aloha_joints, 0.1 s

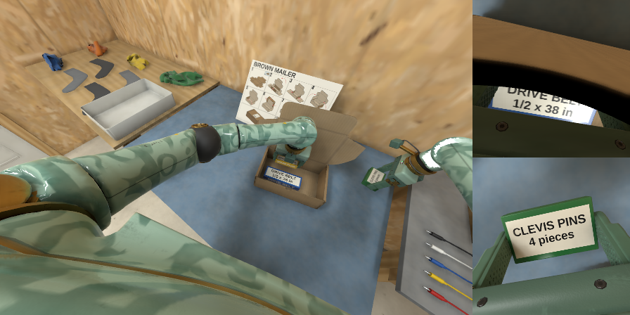R joints 60 35 -46 51 97 -95 -36, 595 -353 75, 10 24 -97, 93 -37 1, 84. L joints 68 -2 -77 57 78 -94 85, 556 -27 68, 20 -1 -98, -2 -100 0, 89. Torso joints 351. Base. Camera 130 27 599, 55 22 -80, 37 -93 0
[1.189, -0.038, -1.349, 0.993, 1.354, -1.645, 1.492, 0.81, 1.046, 0.619, -0.800, 0.895, 1.697, -1.665, -0.622, 0.77, 0.351, 0.000, 0.000, 0.000]

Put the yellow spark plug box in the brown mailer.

[1.146, -0.059, -1.364, 0.916, 1.286, -1.543, 1.422, 0.72, 1.045, 0.620, -0.800, 0.897, 1.698, -1.666, -0.621, 0.68, 0.351, 0.000, 0.000, 0.000]
